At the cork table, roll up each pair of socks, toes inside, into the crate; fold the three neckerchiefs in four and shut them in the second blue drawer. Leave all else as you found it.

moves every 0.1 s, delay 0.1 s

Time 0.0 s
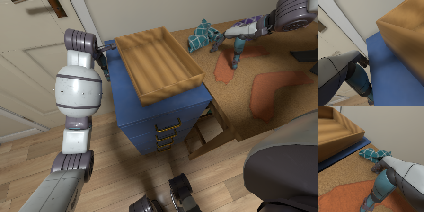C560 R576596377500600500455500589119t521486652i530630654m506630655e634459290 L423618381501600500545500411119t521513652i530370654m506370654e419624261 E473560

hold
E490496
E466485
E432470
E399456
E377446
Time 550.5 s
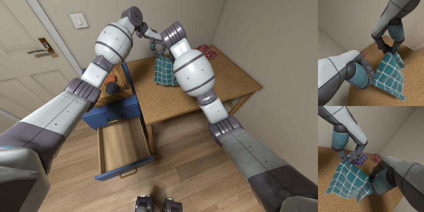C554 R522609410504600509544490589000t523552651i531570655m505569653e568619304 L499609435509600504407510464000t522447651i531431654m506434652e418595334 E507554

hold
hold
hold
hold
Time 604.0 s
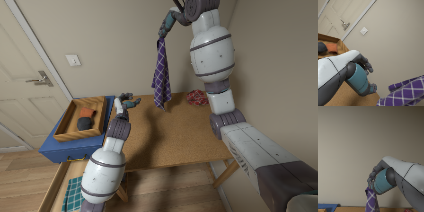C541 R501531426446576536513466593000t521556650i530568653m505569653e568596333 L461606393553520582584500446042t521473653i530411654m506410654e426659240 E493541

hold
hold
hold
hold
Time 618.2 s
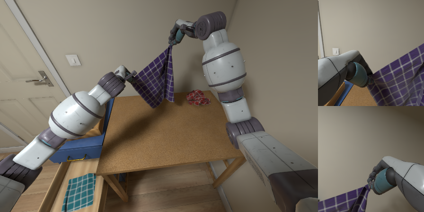C541 R516545436461579548488444582000t521557650i530568653m505569653e585602326 L458588416535571561552539424000t517450654i526437655m506437655e376607289 E493541

R503514504504498496500 L491481492499496512500
R503516504504499496500 L491483492499496512500
R501515503503498496500 L492483493499496512500
R500513502503498497500 L494483494499496512500
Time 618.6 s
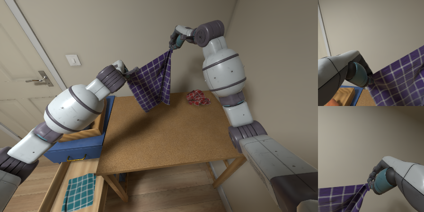C541 R517551438464578551483441579000t521557650i530568653m505569653e587605323 L454581412519577561549547427000t517450654i526437655m506437655e374601292 E493541

R500513502503498497500 L495485495499496512500e499482512
R499514501503498496500 L496485495498496512500
R499512501504498496500 L496485495498496512500
R498511501504498496500 L496485495499496512500
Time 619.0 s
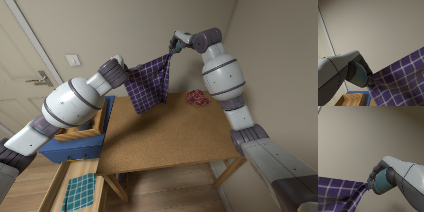C541 R517556439467578553477439576000t522557650i530568653m505569653e589607320 L451574410503579561545554429000t517450654i526437655m506437655e374595297 E493541

R497512501503498496500 L496487496499496512500
R496512500503498496500 L497486496499496512500
R495511500503498497500 L498488497498496512500
R495511500503498497500 L498488497499496512500
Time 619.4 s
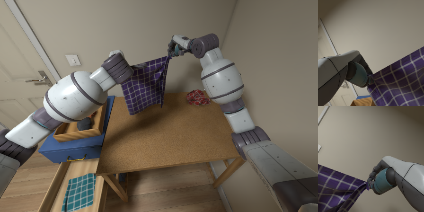C541 R516561439470577556472437572000t522557650i530568653m505569653e591609319 L449569408486579560539560430000t517450654i526437655m506437655e375589301 E493541

R496507500503499497500 L499490498499497510500e502485508
R497506499502499498500 L500493498499498507500
hold
hold
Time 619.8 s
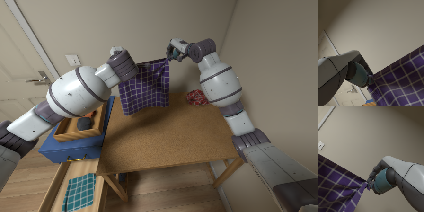C541 R514564439472576558468435569000t522557650i530568653m505569653e591611317 L448565407473577558534564431000t517450654i526437655m506437655e377584305 E493541

hold
hold
hold
hold
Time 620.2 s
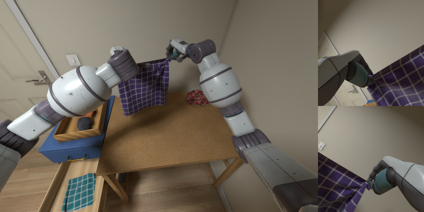C541 R514565439471576558467435569000t522557650i530568653m505569653e591611317 L448565407472577558533564431000t517450654i526437655m506437655e377584305 E493541

hold
hold
hold
hold
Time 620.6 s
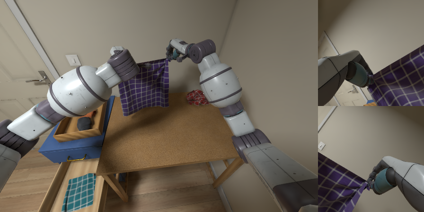C541 R514565439471576558467435569000t522557650i530568653m505569653e591611317 L448565407472577558533564431000t517450654i526437655m506437655e377584305 E493541

hold
hold
hold
hold
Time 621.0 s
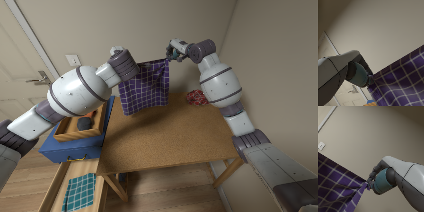C541 R514565439471576558467435569000t522557650i530568653m505569653e591611317 L448565407472577558533564431000t517450654i526437655m506437655e377584305 E493541

hold
hold
hold
hold
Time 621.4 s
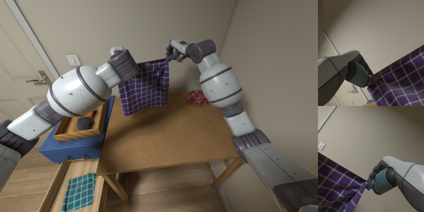C541 R514565439471576558467435569000t522557650i530568653m505569653e591611317 L448565407472577558533564431000t517450654i526437655m506437655e377584305 E493541

hold
hold
hold
hold
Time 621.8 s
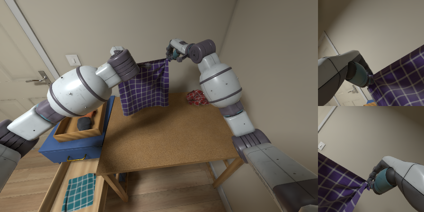C541 R514565439471576558467435569000t522557650i530568653m505569653e591611317 L448565407472577558533564431000t517450654i526437655m506437655e377584305 E493541

hold
hold
hold
hold
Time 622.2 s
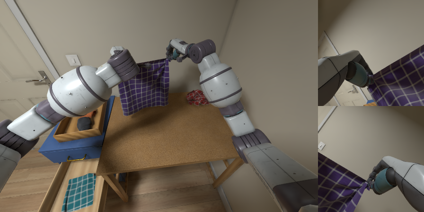C541 R514565439471576558467435569000t522557650i530568653m505569653e591611317 L448565407472577558533564431000t517450654i526437655m506437655e377584305 E493541

hold
hold
R500503499499501502500 L498497500501501501500
R499506499497502505500 L497494500
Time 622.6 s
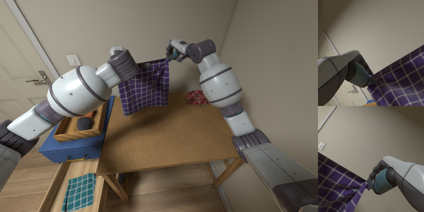C541 R514565439471576558467435569000t522557650i530568653m505569653e591611317 L448565407472577558533564431000t517450654i526437655m506437655e377584305 E493541

R497511498495503508500 L495491501502502501500
R496512499494503510500 L495488501502503500500
R495514498494503510500 L495487501502503501500
R494514498493503510500 L496487502502503501500
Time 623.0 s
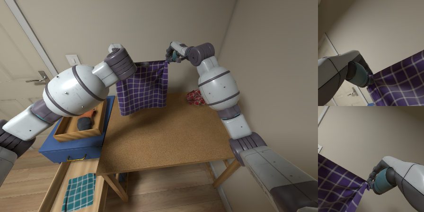C541 R513568438465576555476437574000t522557650i530568653m505569653e588615315 L446561408473575560531566432000t517450654i526437655m506437655e375583304 E493541

R495514497493504510500 L498488502503503501500
R494515497493504511500 L499487502503503501500
R493516496494504511500 L499486503502503501500e495492499
R493515496494503511500 L499485503502503501500e495491500
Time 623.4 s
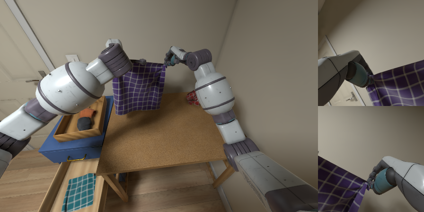C541 R510574437456576549489441580000t521557650i530568653m505568653e583621312 L445556409474572564527569433000t517450654i526438654m506437655e373581303 E493541

R492516495494503510500 L500485504503503500500e496492500
R491517495493503510500 L501487504503503500500
R490516495494504510500 L501486504503503501500
R489516495494504511500 L501486504502503501500
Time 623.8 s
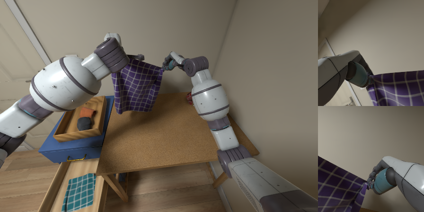C541 R507580435447572545501448585000t521557650i530568653m505568653e576627308 L445550410477570567524571434000t517450654i526438654m506437655e371578303 E493541

R489516494493503511500t503515494 L501487505502503501500
R488514494493503511500 L502486505503503501500
R488514494493503510500 L503488505503503501500
R487515493494504510500i499487495m501494497e490511490 L504489505503503501500
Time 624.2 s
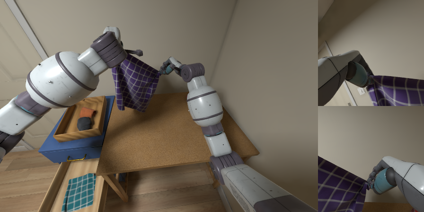C541 R502586432438567541513457590000t521557650i530569653m505569653e568633304 L446544412478567571521574436000t517450654i526438654m506437655e371576303 E493541

R486512493494504510500e500507492 L504489506502503501500
R486514493494503511500m501493497e506505492 L505490506502503501500
R486511494493503511500e504504493 L506490505503503500500
R486512493493503511500e496506492 L506492505503503500500
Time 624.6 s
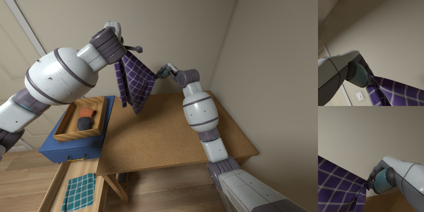C541 R496591430430561538523468592000t522557650i530569654m506569653e567637300 L448540415480565573517576437000t517451654i526438654m506437655e372574304 E493541

R486511493493503511500e495507493 L505493505503503501500
R485510494494503511500e499505494 L504493506503503501500
R486508494494503510500e504502496 L505494505503503501500
R486507494494503510500e504501496 L506494505502503501500
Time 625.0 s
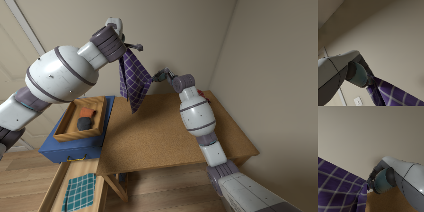C541 R490595427423553536531481593000t522557650i530569654m506568654e566639297 L450536417483562577514579440000t517451654i526438654m506437655e372574305 E493541

R486508493493503511500e504502496 L506495504502503501500
R486507494493503511500e502502497 L505496505503503500500
R489506495495503508500e498503497 L504497504502503500500
R492503497497502506500 L503498503
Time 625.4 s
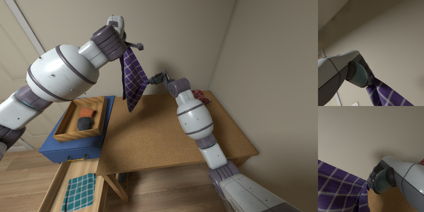C541 R484598424417544535537495593000t522557650i530569654m506568654e567640296 L452534419485559579511581442000t517451654i526438654m506437655e372573306 E493541

L501499501501501501500
R498500499499500501500
L500500500
hold
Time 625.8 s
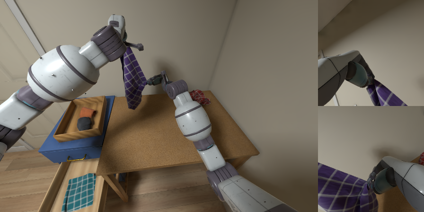C541 R482599423416540535538500592000t522557650i530569654m506568654e565641295 L453534420486558580509581443000t517451654i526439654m506438655e373573305 E493541

hold
hold
hold
hold
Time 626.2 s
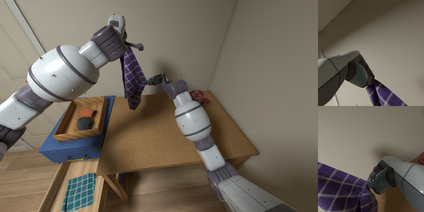C541 R481599423416541535538500592000t522557650i530569654m506568654e565641295 L453534420486558580509581443000t517451654i526439654m506438655e373573306 E493541

Rt502510496i500489496m500495498
Rt501496501i500498499m500502500
Rt500489503i500501501m500503501
Rt500483503i500506501m500507501
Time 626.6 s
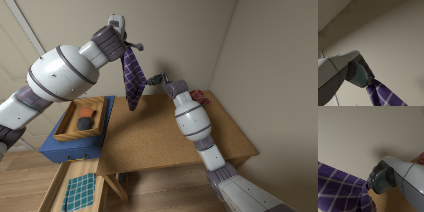C541 R481599423416541535538500592000t522557650i530569654m506568654e565641295 L453534420486558580509581443000t517451654i526439654m506438655e373573306 E493541

R500500500500500501500t500489503i500503501m500503501
R502501500501499503500t500492501i500505500m500505500
R504503499502499505500t500499500i500501500m500501500
R509507498503498507500t500496500i500504500m500504500
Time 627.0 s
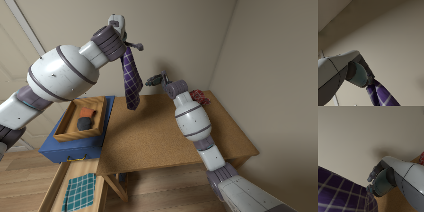C541 R482599423415539535538500593011t521542654i530573655m506573655e565641294 L453534420486558580509581443000t517451654i526439654m506438655e373573306 E493541

R514511496503497509500t500499500i500501500m500501500
R521515495503496510500t500496500i500504500m500504500
R526518494504496510500t500499500i500501500m500501500
R530520493504496510500t500496500i500504500m500504500
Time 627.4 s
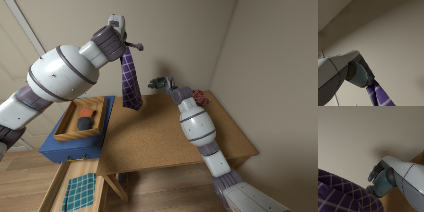C541 R486602422410528533534501594016t521540653i530576654m506577655e571644288 L453534420486558580509581443000t517451654i526439654m506438655e373573306 E493541

R530521493503496509500t500493500i500507500m500506500
R520513495502498506500t500491500i500509500m500509500
R508505498
hold
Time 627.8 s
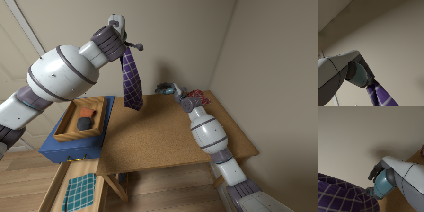C541 R497609419406516530530500595029t521533653i530583654m506583655e583645280 L453534420486558580509581443000t517451654i526439654m506438655e372573306 E493541

hold
hold
hold
hold
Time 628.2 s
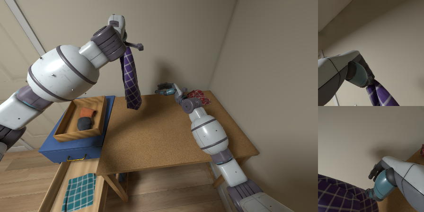C541 R497609419406515530530500595037t521530653i530586655m506587655e584645280 L453534420486558580509581443000t517451654i526439654m506438655e373573306 E493541

hold
hold
hold
hold
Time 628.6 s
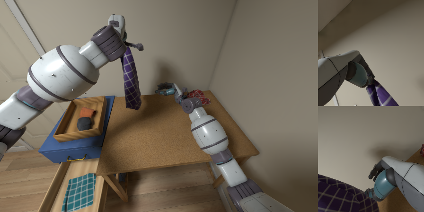C541 R497609419406515530530500595037t521530653i530586655m506587655e584645280 L453534420486558580509581443000t517451654i526439654m506438655e373573306 E493541

hold
hold
hold
hold
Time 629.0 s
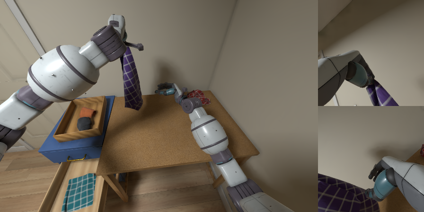C541 R497609419406515530530500595037t521530653i530586655m506587655e584645280 L453534420486558580509581443000t517451654i526439654m506438655e373573306 E493541

hold
hold
hold
hold
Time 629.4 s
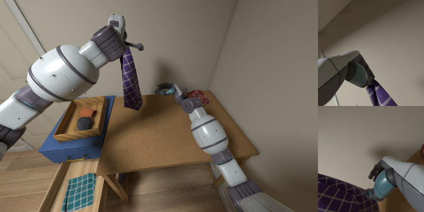C541 R497609419406515530530500595037t521530653i530586655m506587655e584645280 L453534420486558580509581443000t517451654i526439654m506438655e373573306 E493541

hold
hold
hold
hold
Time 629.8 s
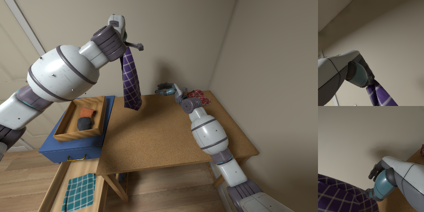C541 R497609419406515530530500595037t521530653i530586655m506587655e584645280 L453534420486558580509581443000t517451654i526439654m506438655e373573306 E493541

hold
hold
hold
hold
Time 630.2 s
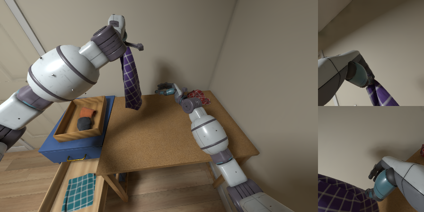C541 R497609419406515530530500595037t521530653i530586655m506587655e584645280 L453534420486558580509581443000t517451654i526439654m506438655e373573306 E493541

hold
hold
hold
hold
R500500499500499500500 L500500499500503500500
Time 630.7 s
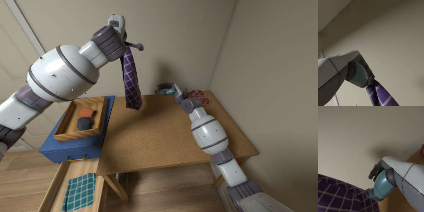C541 R497609419406515530530500595037t521530653i530586655m506587655e584645280 L453534420486558580509581443000t517451654i526439654m506438655e373573306 E493541

R500500499500498501500 L500500498500505500500
R499500499500497501500 L499500498500508499500e486497489
R499500499500496500500 L499500498500510499500
R499499499500496500500 L499500498500512500500
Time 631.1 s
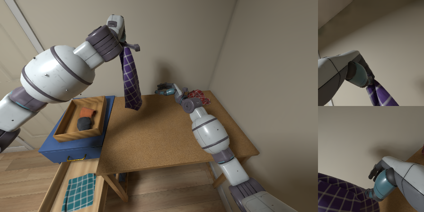C541 R497609419405515527527500596037t521530653i530587655m506587655e586644281 L453534419493558581505581442000t517451654i526439654m506437655e370573303 E493541

R499499499500496500500 L499500497500512500500
R499499499500496500500 L499500497500512500500
R499499499500496500500e515490507 L499499498500512500500
R499500498500496500500 L499500498500512500500
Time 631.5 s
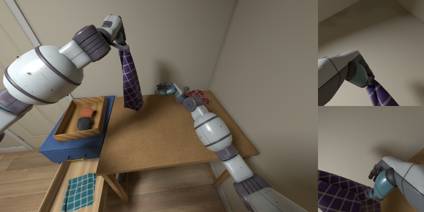C541 R496609418403515521522500598037t521530653i530587655m506587655e591641283 L454534418506558581495581442000t517451654i526439654m506437655e363572298 E493541

R500500499500496501500 L499500498500511499500
R500500499500496501500 L499499498500511499500
R500500499500496500500 L499500499500512500500
R499499499500496500500 L499500499500512500500
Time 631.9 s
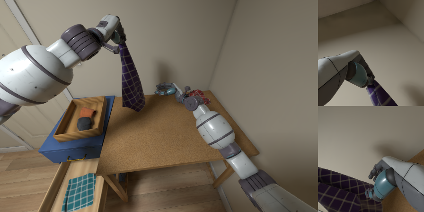C541 R496609417402514516516500599037t521530653i530587655m506587655e596638285 L454534418518558579487581443000t516451654i526439654m506437655e358570293 E493541

R499499499500496500500 L498500499500512500500
R499500499500496500500 L499501498500512499500
R499499499500496501500 L499501498500512499500
R499499499500496501500 L499500499499511500500
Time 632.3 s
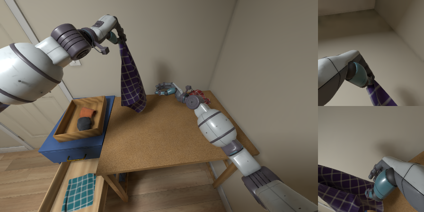C541 R496609416402514511511500599037t521530653i530587655m506587655e599635287 L455534417531558575478582447000t516451654i526440654m506437655e353566288 E493541

R499500498500496500500 L499500499499511500500e488473491
R499500498500496500500 L499500499500512500500
R499500498500496500500 L499500498500512499500
R499499499500496500500 L499500499500511499500
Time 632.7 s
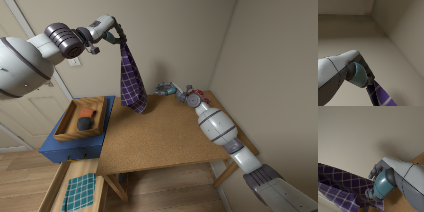C541 R495608415401513505505500600037t521530653i530587655m506587655e600633289 L455534416542558570469581451000t516451654i526440654m506437656e349557285 E493541

R499499499500496500500 L499500499499511500500
L502500499499509500500
R500499500500498500500 L501498499500507500500
R500500499 L499501499500505500500
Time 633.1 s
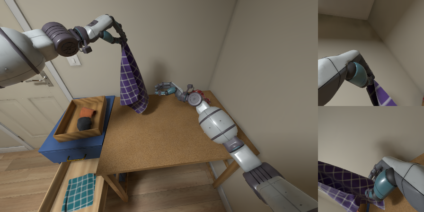C541 R495608415401513501501500600037t521530653i530587655m506587655e601632290 L456534415552558563463581455000t516451654i526440654m506437656e346539282 E493541

R499500499500498500500 L499499500500504500500
Re501498502 L499501499499504500500e509451497
R499500500500498501500 L499500499499505500500e512452499
R500500500500497501500 L499500499499508500500
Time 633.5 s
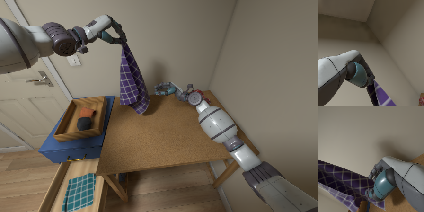C541 R494608415401513498498500600037t521530653i530587655m506587655e600632291 L455534415555558560461582458000t516451654i526440654m506437656e348519281 E493541

R499500499500496500500 L500501499499510500500
R499500499500496500500 L500501499499512501500
R499500499500496500500 L499501500499512501500e513483509
R499500499500496500500 L500500500500511501500e509495510
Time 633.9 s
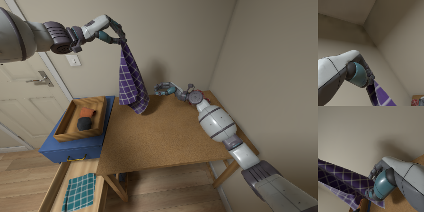C541 R494608414401512493493500600037t521530653i530587655m506587655e599631292 L455533414563558551455582464000t515452654i526441653m506437656e354503282 E493541

R498500499500496500500e500500503 L500503500499511500500e507504511
R498497499500497500500e497496503 L500498499500511500500e507504511
R499498499500496500500e496496502 L500499499500512500500e507507512
R499501498500496500500 L501501499500512500500e507509513
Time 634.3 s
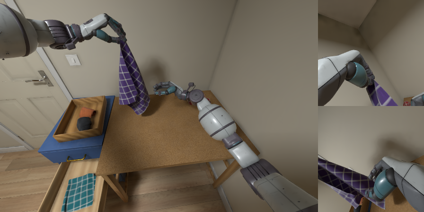C541 R493607413401512488488500599037t521530653i530587655m506587655e599631293 L456533413570558541449581471000t515452654i526441653m506437656e357502286 E493541

R499502499500496501500 L500503500499510500500e505513513
L501501501499507499500
R499499500 L500499500500505499500
hold
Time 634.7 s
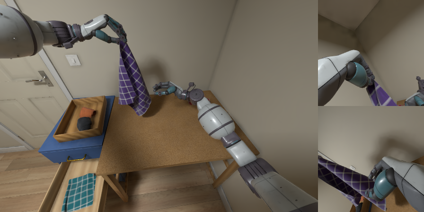C541 R493608413402511484484500599037t521530653i530587655m506587655e597631294 L456534413575558531447581477000t515452654i526441653m506437656e359507290 E493541

R500500499500499500500
hold
hold
hold
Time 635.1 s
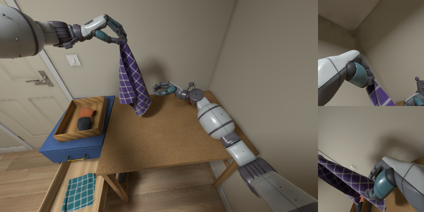C541 R493608413402511483483500599037t521530653i530587655m506587655e596631295 L456534413575558531446581478000t515452654i526441653m506437656e360507291 E493541

hold
hold
hold
hold
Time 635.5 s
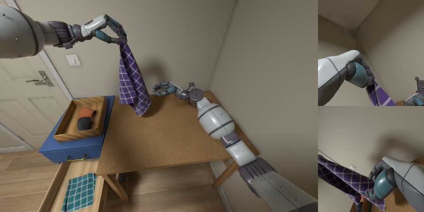C541 R493608413402511483483500599037t521530653i530587655m506587655e596631295 L456534413575558531446581478000t515452654i526441653m506437656e360507291 E493541

hold
hold
hold
hold
